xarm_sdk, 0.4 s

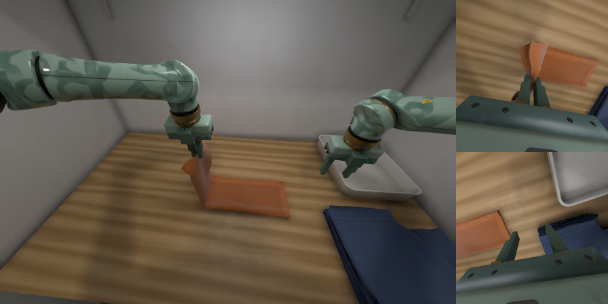R 540 -289 934, 9 0 -100, -10 -99 -1, 55. L 538 126 982, 9 -5 -99, -2 -100 5, 8. Base. Head 5 41. Camera 181 6 1308, 75 6 -66, 8 -100 0
right.set_servo_cartesian([540.3, -289.3, 933.7, -179.7, -5.2, -6.0])
right.set_gripper_position(426)
left.set_servo_cartesian([538.1, 126.1, 982.1, 177.0, -4.9, -0.7])
left.set_gripper_position(65)
base.move(0.0, 0.0, 0.0)
head.move(4.5, 41.3)

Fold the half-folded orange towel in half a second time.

right.set_servo_cartesian([540.2, -289.5, 933.7, -179.6, -5.2, -6.0])
left.set_servo_cartesian([537.4, 106.7, 986.2, 177.7, -5.1, -0.8])
left.set_gripper_position(32)
